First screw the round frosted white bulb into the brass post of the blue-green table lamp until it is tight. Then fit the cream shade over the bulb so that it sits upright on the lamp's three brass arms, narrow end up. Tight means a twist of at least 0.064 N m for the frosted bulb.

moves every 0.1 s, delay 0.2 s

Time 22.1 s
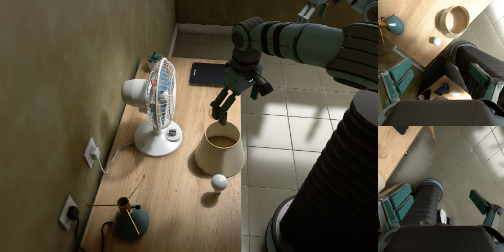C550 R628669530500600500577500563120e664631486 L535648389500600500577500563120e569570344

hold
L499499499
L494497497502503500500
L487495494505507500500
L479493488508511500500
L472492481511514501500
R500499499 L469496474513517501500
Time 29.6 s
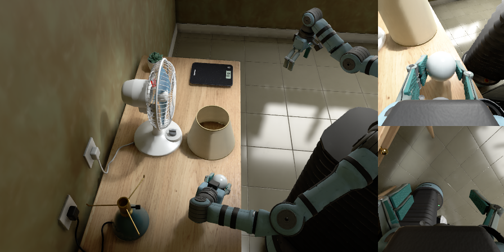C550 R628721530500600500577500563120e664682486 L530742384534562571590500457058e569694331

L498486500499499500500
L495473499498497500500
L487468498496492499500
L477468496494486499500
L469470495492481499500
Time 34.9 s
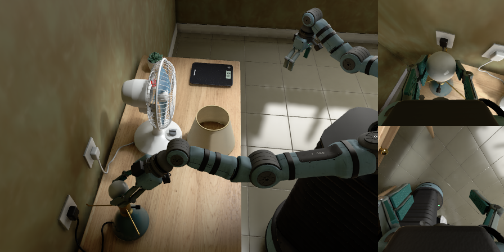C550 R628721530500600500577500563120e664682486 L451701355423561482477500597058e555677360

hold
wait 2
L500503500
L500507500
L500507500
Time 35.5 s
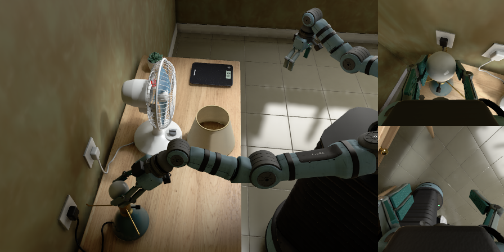C550 R628721530500600500577500563120e664682486 L452701355423561482477500597058e555677360

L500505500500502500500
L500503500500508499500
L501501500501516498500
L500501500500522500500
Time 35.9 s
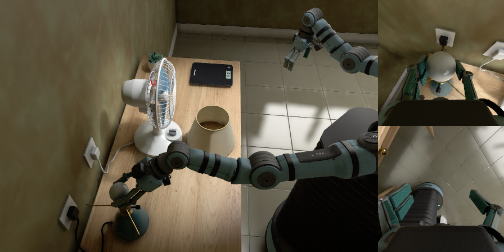C550 R627721530500600500577500563120e664682486 L451704354423561484479500598058e555678358

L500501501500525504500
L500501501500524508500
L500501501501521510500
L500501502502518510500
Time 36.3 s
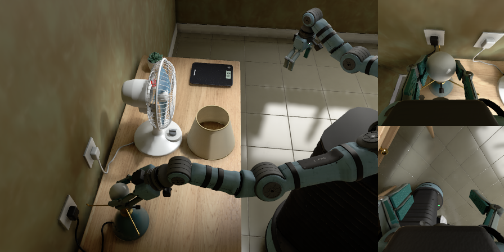C550 R628721530500600500577500563120e664682486 L451704354420559510512499599058e557680346

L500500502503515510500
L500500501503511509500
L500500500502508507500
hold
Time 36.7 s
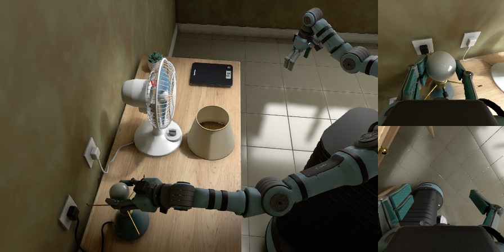C550 R628721530500600500577500563120e664682486 L451704355417545533536499593058e559680340

L500500501500501501516
hold
hold
hold
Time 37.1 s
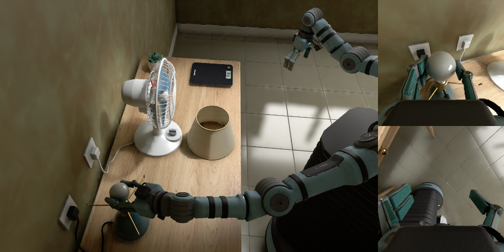C550 R628721530500600500577500563120e664682486 L451704355417540538541499591063e559680341

hold
L501500500
hold
hold
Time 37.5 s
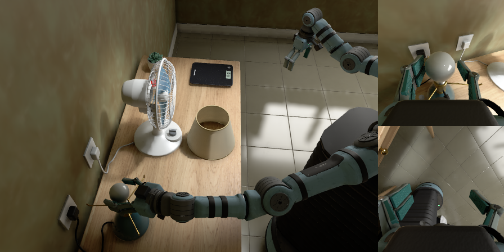C550 R628721530500600500577500563120e664682486 L451704355417541538541499591074e559680341

hold
L499500500499497498500
L498500500497493495500
L499500500497488491500
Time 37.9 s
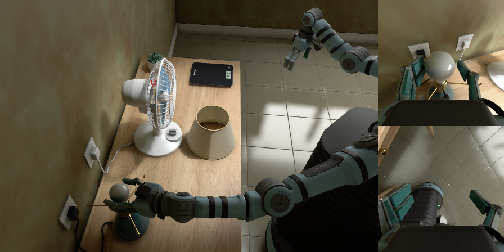C550 R627721530500600500577500563120e664682486 L451704355417541537540500592074e559680341

L500499500497484489500
L500499499497479489500
L500500499498475491500
L500500499499471495500
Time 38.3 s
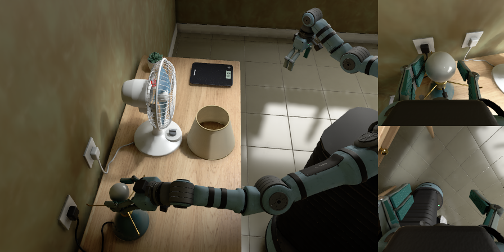C550 R628721530500600500577500563120e664682486 L451704355418553519522499598074e558680345

L500499499499469500500
L500499499498469507500
L500499499496470512500
L500500500495476513500
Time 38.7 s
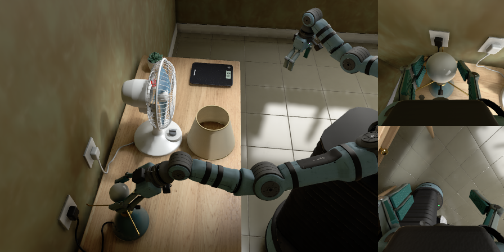C550 R628721530500600500577500563120e664682486 L451704354420558484480500598074e556682358

L501499502495484511481
L501499502496492506500
hold
hold
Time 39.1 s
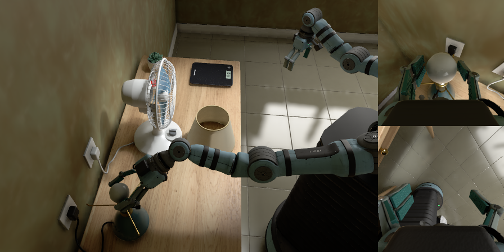C550 R627721530500600500577500563120e664682486 L451704354421543457452500588072e556682369

hold
L501501500502505496500
L501502500504511492500
L501502500505518489500
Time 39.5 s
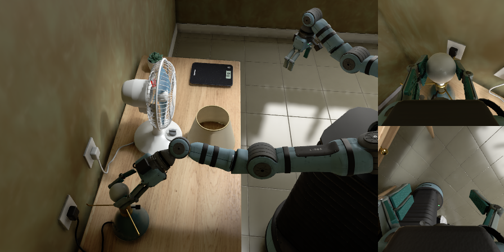C550 R628721530500600500577500563120e664682486 L451704354421542456452500588058e556682368

L500502500504524488500
L500501500502529490500
L500501501501531495500
L500501501500530501500
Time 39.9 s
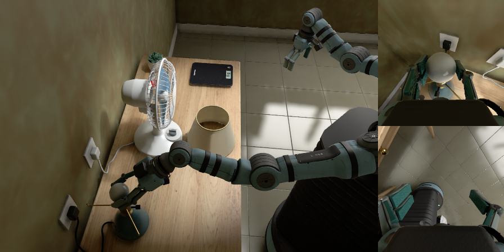C550 R628721530500600500577500563120e664682486 L451704354420557483479500598058e556681356

L500501501500528506500
L500500501501523510500
L500500501503519511500
L500499500503514509500
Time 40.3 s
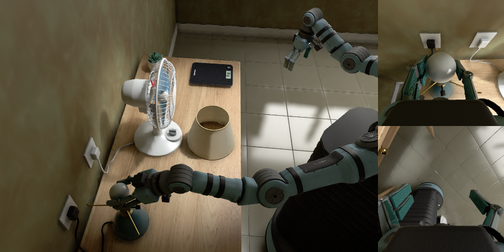C550 R628721530500600500577500563120e664682486 L451704355418554518521500598058e558681343

L500499500502510507500
L500499500501505504500
L500499500500501501516
hold
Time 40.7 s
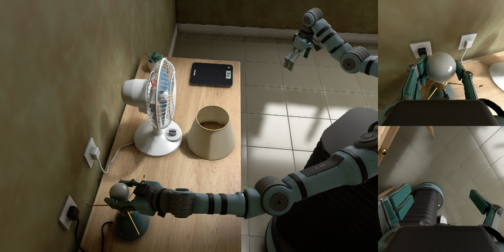C550 R628721530500600500577500563120e664682486 L451704355417542536540499592058e558679342

hold
hold
L500500500499499500500
L501500500498495497500
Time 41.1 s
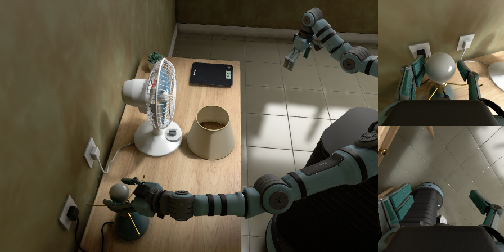C550 R628721530500600500577500563120e664682486 L451704355417542536540500592074e558679342

L501501500497491492500
R501500500 L501501500497484489500
L500500500497478488500
L500500499498471490500
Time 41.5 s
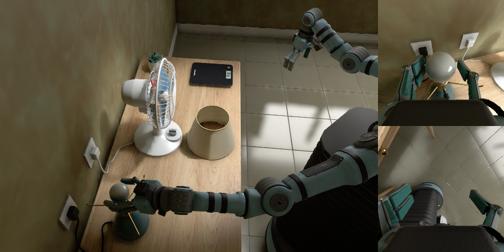C550 R628721530500600500577500563120e664682486 L451705355417549527530500595074e558681343

L500499499500466495500
L500499499499463504500
L500499499497464511500
L500499500495471514500
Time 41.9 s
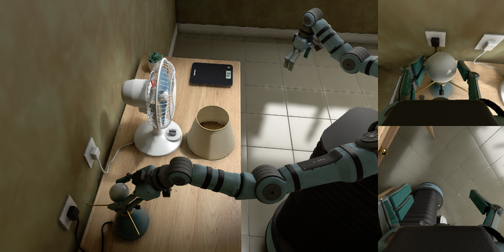C550 R628721530500600500577500563120e664683486 L451704354420559490487499599074e556682356

L501499501494481513481
L501499502495489508500
hold
hold
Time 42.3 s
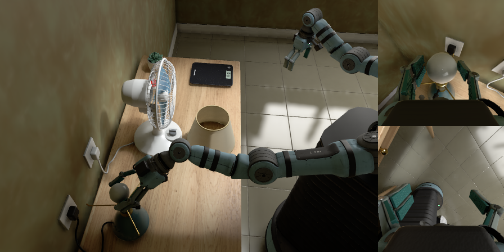C550 R628721530500600500577500563120e664683486 L451704354420543457453499588069e556682369

L501501500500501499500
L501501500502505496500
L501501500504511492500
L501502500504518488500
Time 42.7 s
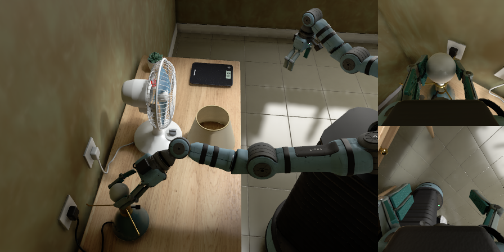C550 R628721530500600500577500563120e664683486 L450704354420542457452500588058e556682368

L501502500504525487500
L500502501502529491500
L500501501501531495500
L500501501500529501500
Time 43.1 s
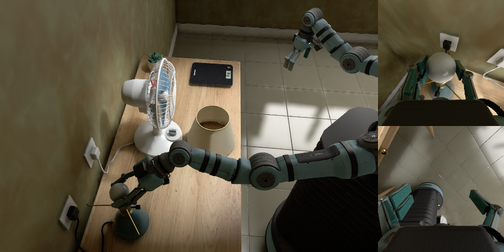C550 R628721530500600500577500563120e664683486 L451704354420557483479500598058e556681355

L500501501501527506500
L500500501502523509500
L500500501502519511500
L500500501502514510500
